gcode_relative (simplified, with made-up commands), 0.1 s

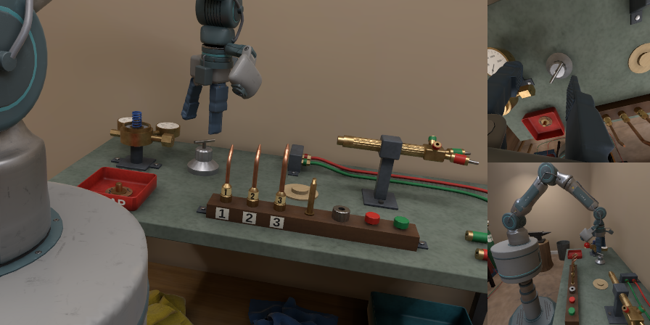R 562 -320 110, 2 -2 -100, -82 -57 -1, 72. Camera -398 -164 404, 91 -22 -36, -20 -98 9

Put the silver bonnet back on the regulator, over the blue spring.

G91 G1 X-0.1 Y-0.1 Z0.0
